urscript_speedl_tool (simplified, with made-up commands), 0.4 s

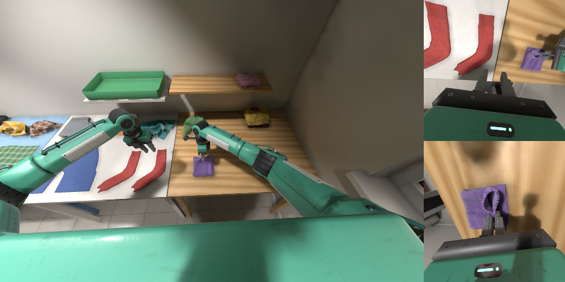R -52 740 449, 1 96 -29, -5 29 96, 5. L -307 579 400, 17 99 1, 98 -17 5, 30. Base. Head -3 52. Camera 792, 0 79 62, 100 0 0

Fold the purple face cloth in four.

right: speedl(in_tool([0.000, 0.027, 0.030, 0.12, 0.01, 0.00]), a=5)
right: rq_move(250)
left: speedl(in_tool([0.000, 0.000, 0.000, 0.00, 0.00, 0.00]), a=5)
left: rq_move(186)
set_base([0.000, 0.000, 0.000])
set_head([0.00, 0.00])
